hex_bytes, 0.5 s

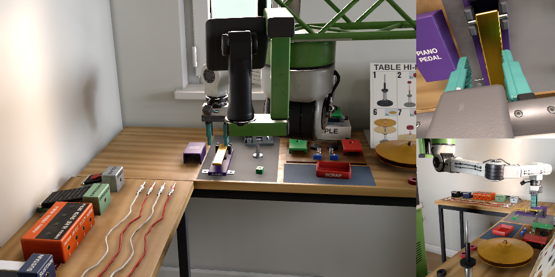R 12 561 1472, 0 100 0, 99 0 -16, 43. Base. Camera 633, -1 35 94, 100 4 0

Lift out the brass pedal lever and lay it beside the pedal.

7E386C91D8088067FFCCF800800800
